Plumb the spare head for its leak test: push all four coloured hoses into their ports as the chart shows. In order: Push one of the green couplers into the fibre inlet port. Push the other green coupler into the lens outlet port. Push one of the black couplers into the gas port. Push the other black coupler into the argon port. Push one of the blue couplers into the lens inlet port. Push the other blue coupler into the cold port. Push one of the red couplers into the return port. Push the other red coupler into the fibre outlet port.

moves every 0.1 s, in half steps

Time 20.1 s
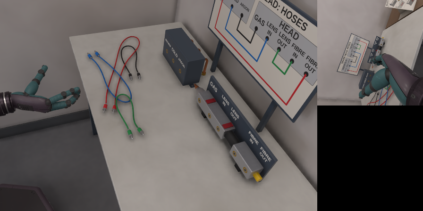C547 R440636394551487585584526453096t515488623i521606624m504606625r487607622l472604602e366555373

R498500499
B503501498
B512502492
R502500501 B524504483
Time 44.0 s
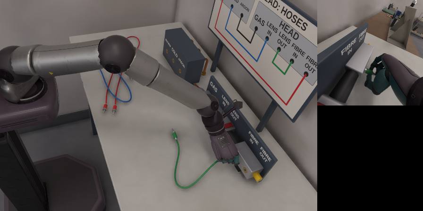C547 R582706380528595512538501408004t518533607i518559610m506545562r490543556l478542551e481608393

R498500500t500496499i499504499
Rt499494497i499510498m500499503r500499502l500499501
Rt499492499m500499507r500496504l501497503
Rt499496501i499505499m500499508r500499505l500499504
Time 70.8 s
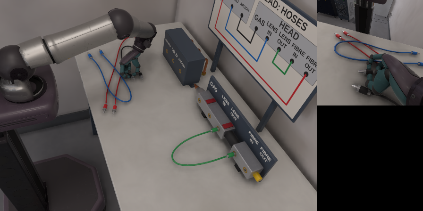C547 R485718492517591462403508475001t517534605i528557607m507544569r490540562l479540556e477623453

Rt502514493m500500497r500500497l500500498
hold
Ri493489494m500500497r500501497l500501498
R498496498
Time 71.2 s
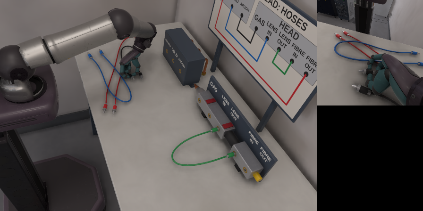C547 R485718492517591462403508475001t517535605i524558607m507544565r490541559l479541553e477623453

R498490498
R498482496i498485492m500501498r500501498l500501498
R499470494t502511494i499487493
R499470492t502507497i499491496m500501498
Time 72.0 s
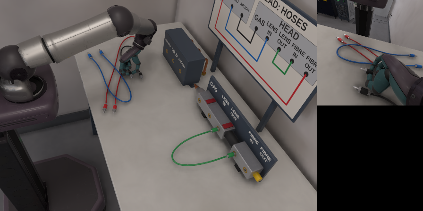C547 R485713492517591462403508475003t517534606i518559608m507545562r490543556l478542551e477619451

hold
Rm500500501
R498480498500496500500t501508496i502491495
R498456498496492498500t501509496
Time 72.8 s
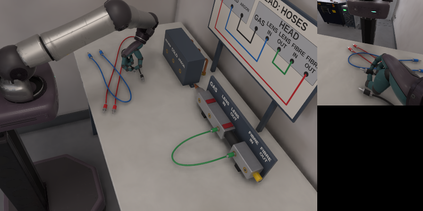C547 R489701484521584450405506471004t517534606i519559608m507545563r490543556l478542551e475613451

R552478411460508497500t501512494i502488493
R559472404464506500500t501513493i502486492
R559452402472502501500t501511495i501488494m500500499r500501499
R559436402480496500500t502508497i501491496
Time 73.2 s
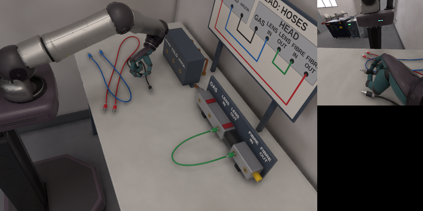C547 R500695467520572433404501473003t516534606i518559608m507545562r490543556l478542551e477615449

R557422408488486499500i501491495
R554416414494476499500
R551422423498468500500t502510495i502489494e482428464
R546436435500462500500t502512494i503488493m500500501e470426480
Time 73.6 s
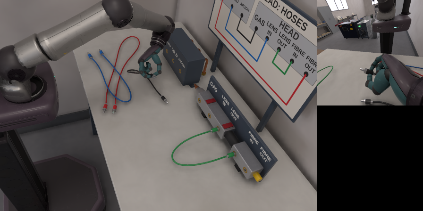C547 R510681453530570435409500459003t517534606i518558608m507545562r490543555l478542551e476604441

R540452448500456500500t502514493i503486492e467434490
R535462458500454500500t502515492i502485491e471444489
R532472465500454500500t503517491i501484490
R529480471500456500500t503518490i503483489
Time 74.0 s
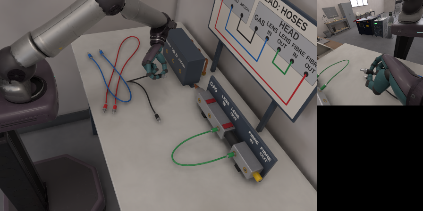C547 R518675446546570445424500436003t516534606i519558608m507545563r490543555l478542551e470593438

R525486475500456500500t503514493i503486492m500500499
R525490477500454500500
R525494479502454502500t503512494i503488493
R525500479502454502500t502509496i502491495
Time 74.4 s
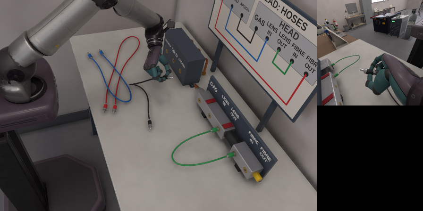C547 R523674443559570460444500417003t516534606i521558608m507545562r490543555l478542551e467586434

R527508479504456504500t502508496
R527514479503456506500t502510496i499490495
R528520481505456509500t502508496i501491495
R528528481505456513500t501510495i501490494
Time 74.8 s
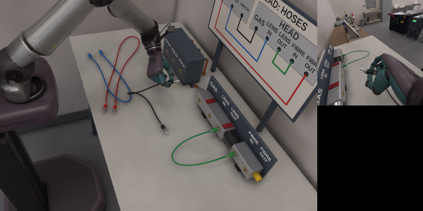C547 R529677441564574479468500405003t517534606i519559609m507545562r490543555l478542551e464581428

R528536483504458515500t502512494i502488493m500500501
R528546485504460519500t502513493i503486492
R530558487504460521500t502515492i503485491
R531566489503462525500t502517491i503483490
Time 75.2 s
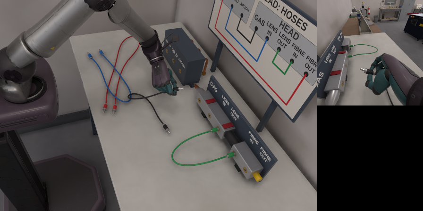C547 R534686439558581496493500400003t517534606i518558608m507545563r490543555l478542551e466582423

R533572492501462526500t503518490i504483489
R533572492499464526500
R537568496499464526500
R544558501497464526500
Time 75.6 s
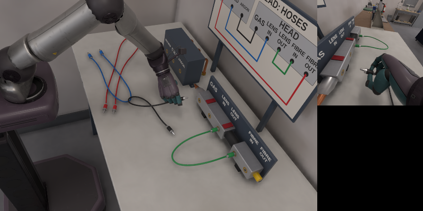C547 R540699439544590506515500401003t516534606i518558608m507545563r490543555l478542551e471588419

R549546508497466524500
R553532512496470522500
R547520513496474518500
R537510510496480514500t502515492i503485491m500500499
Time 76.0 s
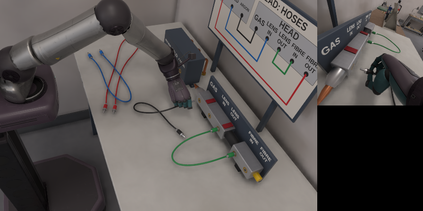C547 R548705442530595510533500405003t516534606i518558608m507545563r490543555l478542551e476595417

R523504507497488508500t501510495i502489494l500500499
Rt501508497i501491496
hold
Ri502491495
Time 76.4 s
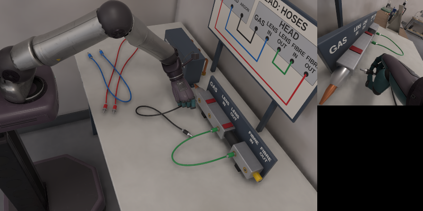C547 R551706442528596510536500407003t516534606i518559609m507545562r490543555l478542550e477597417

Rt502509496l501500501
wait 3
R498498500
hold
hold
R504500500
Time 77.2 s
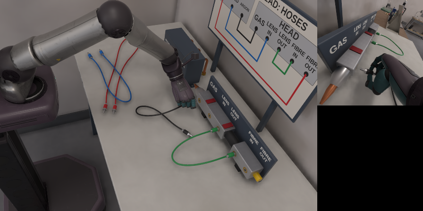C547 R551706442528596510536500407003t517534606i519559609m507545562r490543555l478542551e477597417

R510500499
R512500499
R512498501
R510498503
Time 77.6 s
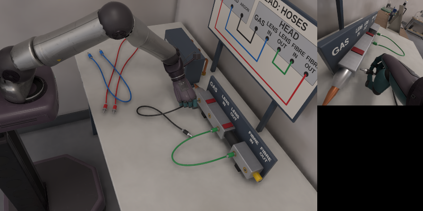C547 R553706443528596510536500407003t517534606i519559609m507545562r490543555l478542551e478598417

R508498503
R506500503500502500500
R504498502
R502498502500502502500
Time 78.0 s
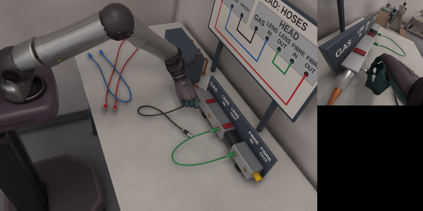C547 R554706443528596510535500406003t517534606i519559609m507545562r490543555l478542551e479600418

hold
hold
hold
R500498500500504500500
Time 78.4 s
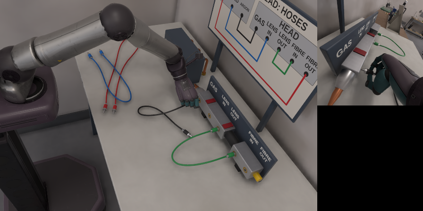C547 R554706443527596510535500406003t517534606i519559609m507545562r490543555l478542551e479600418

R502498502500506502500
R504496504500506502500
R504496504500506502500t501510495i502490495m500500501
R506498505500506500500t501512494i502488494
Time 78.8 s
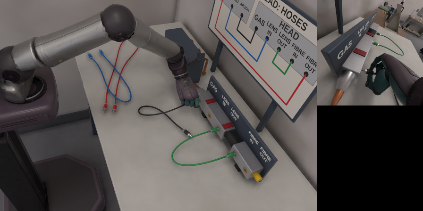C547 R555706444526596509531500405003t516534606i519559609m507545563r490543555l478542551e479601419

R509498505t502513493i502487492
R511498507500504500500t503515492i502485491
R511498507500504500500t503516491i503484490
R511498507500508500500t504517490i504482489
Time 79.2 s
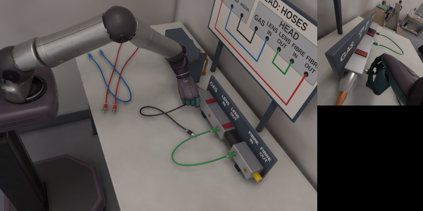C547 R556706445526596508528500404002t515535605i518559608m507545563r490543555l478542551e480603420

R513498510500510500500
R515498510500510500500i504482489
R517498512500510500500t505517491
hold
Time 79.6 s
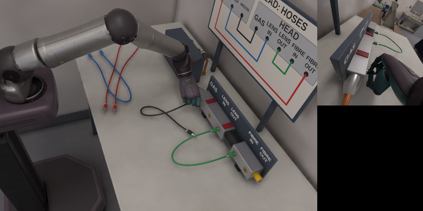C547 R557706445527596506521500402002t514535605i518559608m507545563r490543555l478542551e481606422

R509496507
hold
hold
R502496500500488498500
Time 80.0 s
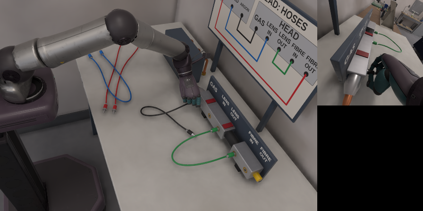C547 R557706446527596506520500402002t514535605i518559608m507545563r490543555l478542551e481606422

R494496495500478498500
R489496491500474500500
R487496490500476500500
R489496491
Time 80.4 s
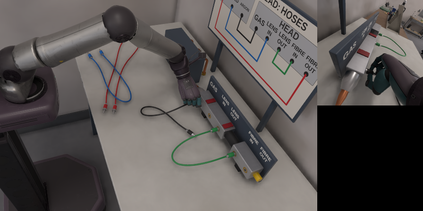C547 R557706445527596510534500406003t517535606i518558608m507545563r490543555l478542551e480602419

hold
hold
hold
hold
